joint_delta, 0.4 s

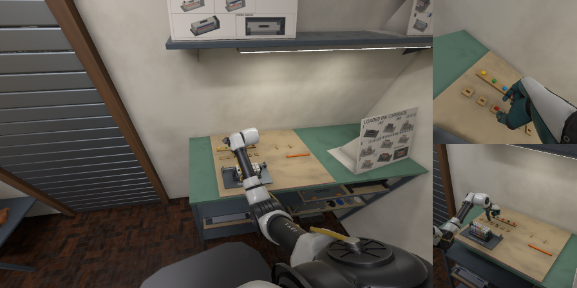R joints 28 10 83 4 -74 8, 588 -315 58, -1 0 -100, 99 -17 -1, 14, tips 15 26 124, 15 67 125, 6 44 74, -10 40 66, -21 39 60. Torso joints 398. Base. Camera 78 -29 665, 69 -22 -69, -31 -95 0

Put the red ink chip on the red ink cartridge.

R495498489495521502501i500500500m500500500r500500499l500500500 B500500500
